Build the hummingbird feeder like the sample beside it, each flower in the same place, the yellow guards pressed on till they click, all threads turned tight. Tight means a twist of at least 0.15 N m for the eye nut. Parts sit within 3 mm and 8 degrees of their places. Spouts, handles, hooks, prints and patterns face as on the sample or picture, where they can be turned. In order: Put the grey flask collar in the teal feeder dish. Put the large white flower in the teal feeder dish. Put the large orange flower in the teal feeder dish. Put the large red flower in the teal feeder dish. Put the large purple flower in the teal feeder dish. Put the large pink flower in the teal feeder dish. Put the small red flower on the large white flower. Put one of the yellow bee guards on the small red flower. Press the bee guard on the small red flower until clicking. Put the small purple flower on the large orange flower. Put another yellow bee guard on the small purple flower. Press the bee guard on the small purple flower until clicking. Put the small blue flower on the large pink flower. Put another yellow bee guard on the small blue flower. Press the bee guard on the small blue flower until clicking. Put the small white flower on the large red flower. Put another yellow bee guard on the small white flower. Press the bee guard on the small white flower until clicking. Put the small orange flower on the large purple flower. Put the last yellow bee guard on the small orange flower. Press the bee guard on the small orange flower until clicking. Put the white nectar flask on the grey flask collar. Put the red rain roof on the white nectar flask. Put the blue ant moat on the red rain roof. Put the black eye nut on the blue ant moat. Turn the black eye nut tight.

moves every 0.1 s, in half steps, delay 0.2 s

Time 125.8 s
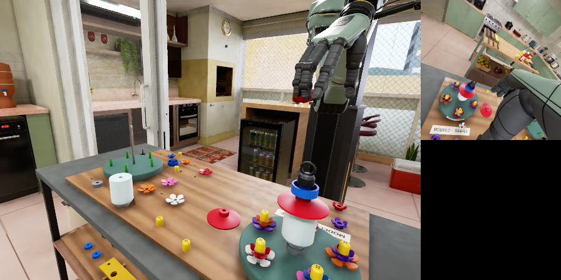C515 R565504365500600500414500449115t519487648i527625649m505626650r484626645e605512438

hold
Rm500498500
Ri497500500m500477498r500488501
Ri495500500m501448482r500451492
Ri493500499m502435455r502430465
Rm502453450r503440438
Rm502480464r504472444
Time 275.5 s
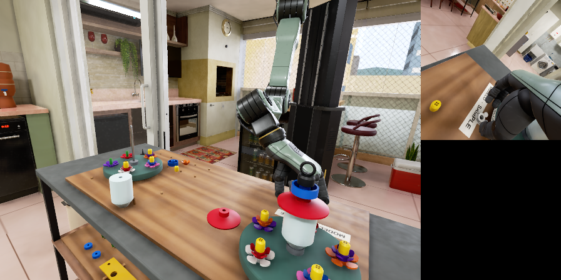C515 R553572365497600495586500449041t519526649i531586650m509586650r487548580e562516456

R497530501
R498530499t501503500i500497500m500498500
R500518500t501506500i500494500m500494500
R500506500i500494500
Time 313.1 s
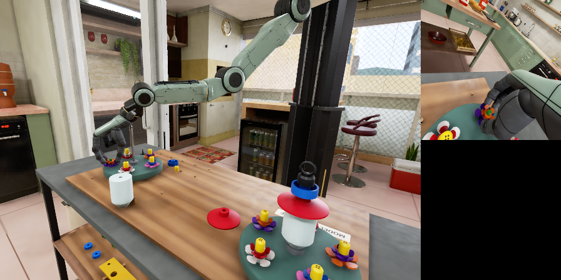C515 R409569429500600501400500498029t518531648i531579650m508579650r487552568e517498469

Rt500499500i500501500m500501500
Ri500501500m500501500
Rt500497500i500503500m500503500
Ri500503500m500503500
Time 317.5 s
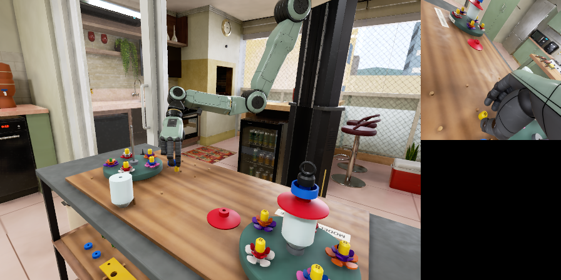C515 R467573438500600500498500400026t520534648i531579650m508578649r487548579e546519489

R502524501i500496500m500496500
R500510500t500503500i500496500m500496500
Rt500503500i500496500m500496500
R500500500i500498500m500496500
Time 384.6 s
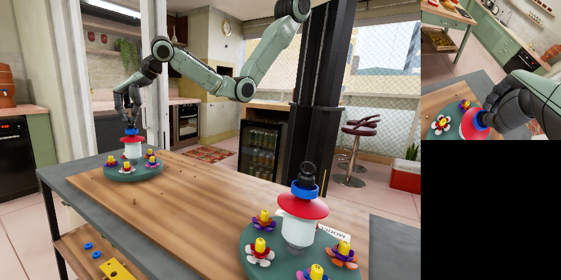C515 R427533434500600499404500529005t519544649i530567650m508568650r487548580e528506468

R497502501501536498500t501500500i500494500m499500500
R498504499500534500500t502513495i499493497m499494497r500500498
R498508499500534500500t504529488i497487494m499487494r500500496
R499508497500536500500t504534484i497486492m499484492
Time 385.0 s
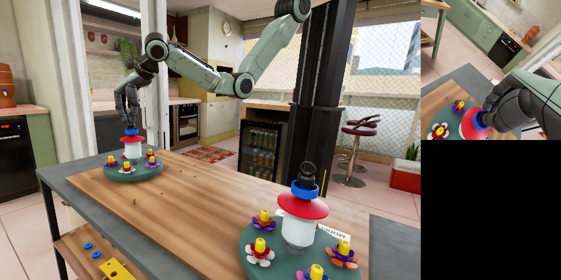C515 R427533434500600500418500557001t519545648i530562650m508567649r487548580e525501463

R499506497501536498500t503524490i497487494m500491496r500500496
R499506497501534498500t504525489i497486493m500489495r500500497
R496506498500534500500t504526487m500487493r500500497
R496506498500536500500t505530484i497490495m499485492r500500497
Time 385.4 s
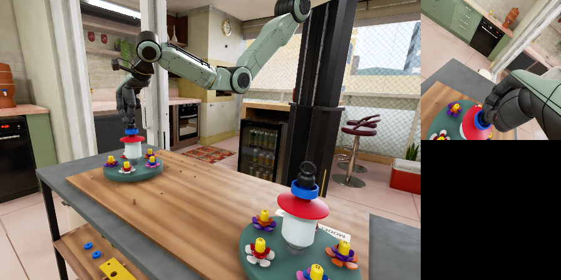C515 R427534434500600500434500575000t520553646i529558647m507564648r487549575e520495458

R495506497498536499500r500501497
R494506499497534501500r500501497
R494506499497534501500m497483491r500501497
R494506499496534500500r500501497
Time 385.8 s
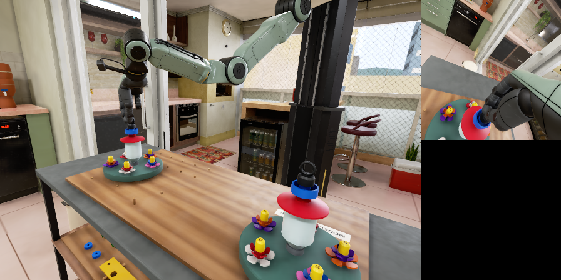C515 R427534434500600502457499590000t519554646i529556646m510566649r487549572e514486453

R496506500495522502500
Rt508530484i498489495m501483491r500501498
Rm503483492r500502499
hold
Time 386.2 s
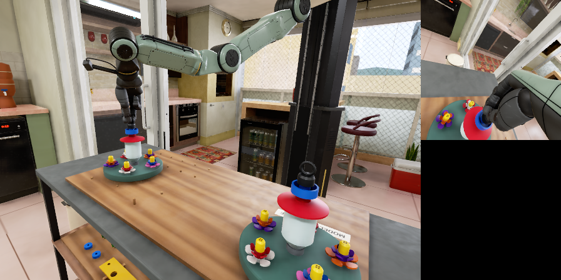C515 R425534434500600501476499597000t516555645i528556646m504565648r487550568e510480451

Rt508530485
R504506502498500499500t508520491i500497497m504490494r500499502
Rt506496500i502512502m505503499r500499506
Rt504478503i503523503m504515501r500496509
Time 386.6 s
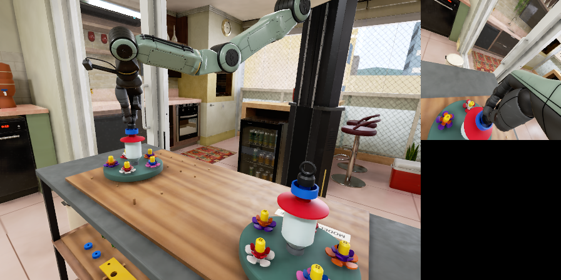C515 R425534434500600501476499597000t514554645i527556647m502563648r487552567e510480451

Rt502476503i502519503m501518502r500499508
Rt501478503i502517502m502517502r500499506
Rt500491501m502514503r500500504
Rm502503501r500499502
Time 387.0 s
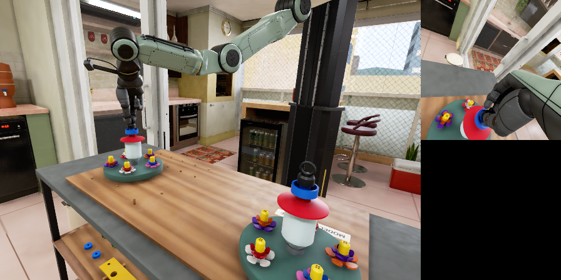C515 R426534434500600500476500597022t519535648i530576649m507577648r487549577e510480452

Rt500501500m500498500
R500488500t500497500i500503500m499500500
R500476500i500504500
R500464500m500502500
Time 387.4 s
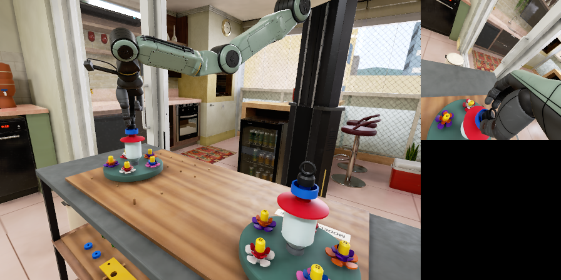C515 R426534434500600500476500597034t519530649i531582650m508583650r487548580e510480452

R500458500
R500470500
hold
hold
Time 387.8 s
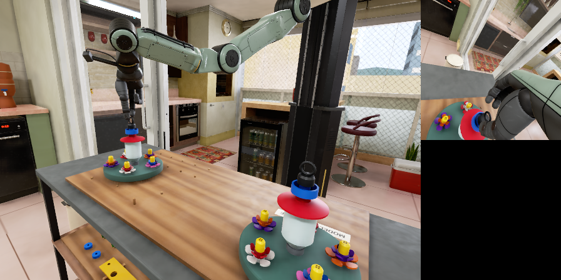C515 R426526434500600500476500597040t519527649i531586650m508585650r487548580e510480451

hold
R498500499500474500500
R500500500500448500500
R504500502500438500500
